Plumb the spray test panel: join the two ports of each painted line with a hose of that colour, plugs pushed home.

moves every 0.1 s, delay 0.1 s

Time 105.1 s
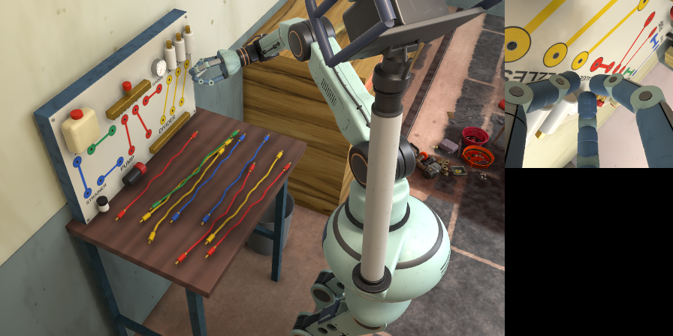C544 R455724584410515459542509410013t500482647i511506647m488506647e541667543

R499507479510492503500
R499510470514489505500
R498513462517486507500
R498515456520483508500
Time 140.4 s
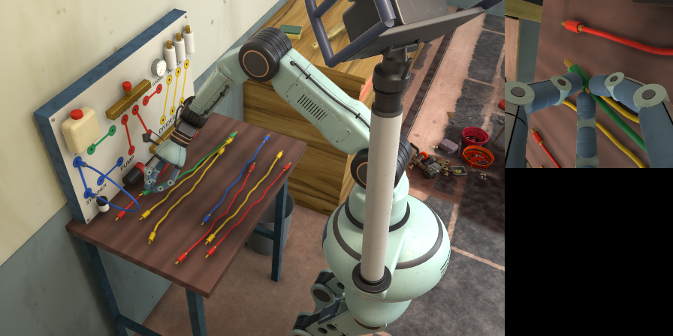C544 R429760497447564444555576534008t500484646i509504645m490503645e511654505

R493473489481521497500
R493474489481521497500
R494474489481521497500
R494475489481521498500m506499497
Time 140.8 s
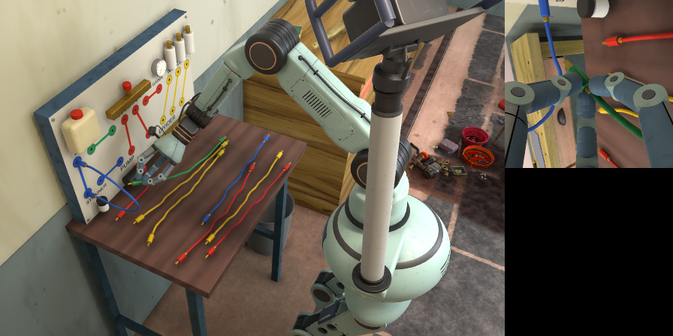C544 R425749492433552447564576493008t500484646i509504645m490503645e514647501

R493475489481521498500
R493475490480521497500m507498497
R493474490480521497500m508498497
R493475490481521497500m509497497
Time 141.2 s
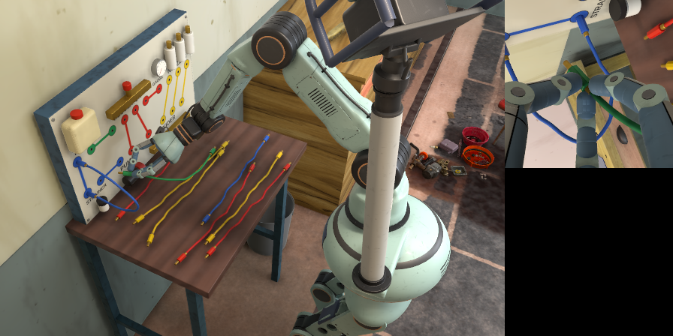C544 R422737488419541457559565452008t500484646i509504645m491502645e518640495

R492475490481521497500m509497496
R491475492481520498500m509497496
R485476496481520498500m509497496
R480478501482518498500
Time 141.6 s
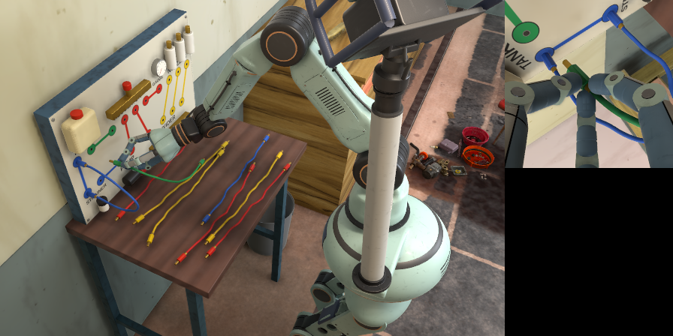C544 R417726485410535473541544420007t500484646i510503646m492502646e522634488

R478487505489511498500t500501501
R479496509t500502501m508497496
R485500508500500500500
R492501505501499501500
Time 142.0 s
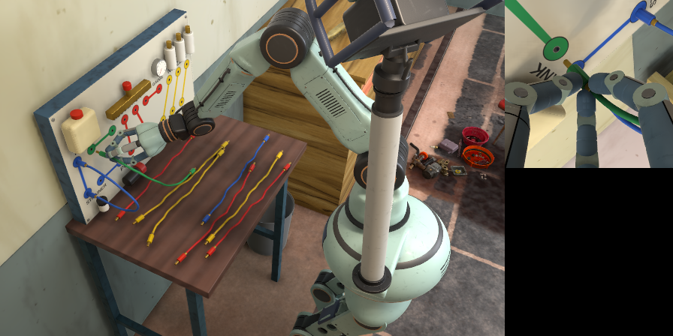C544 R409723488409534478534535413006t500485648i510503646m492502646e520635487

R497501502t500502498
Rt500501497
Rt500500497
hold
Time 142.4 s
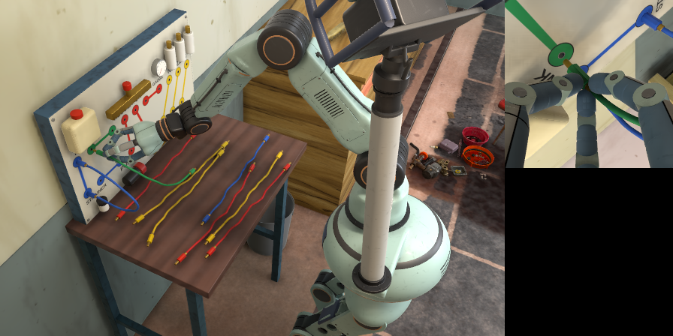C544 R408723489409534478534536413006t500485645i510503646m492501646e519636487

hold
R499500501t500499502m509496496
R498501502
R497501503
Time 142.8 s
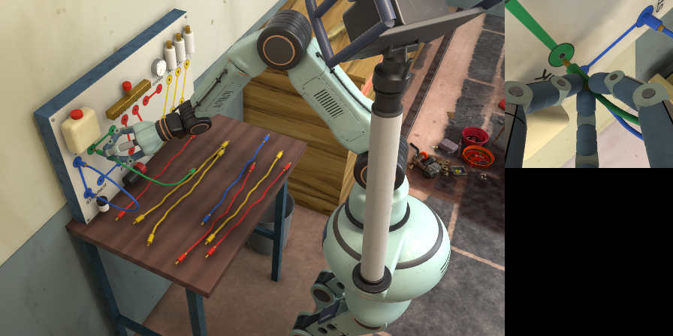C544 R407723489409534478534536413006t500485646i511502646m493501646e519636487

R496500502m509496496
R496500502
R496500502t500501500m509496495
R496500502m509496495
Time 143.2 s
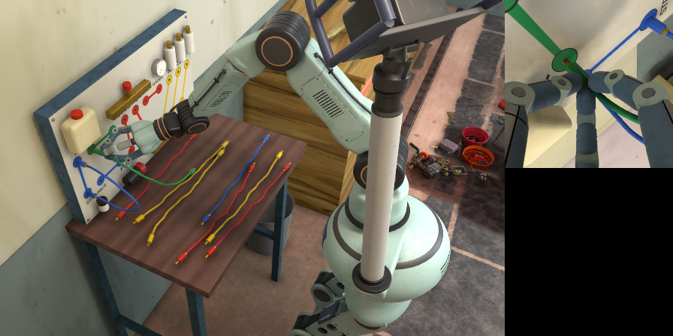C544 R406723490409534478534536413006t500485646i511502646m494501646e518637488

Rt500502500
R498500501
hold
Rt500499500
Rt500498500
Rt500497500
R497500501
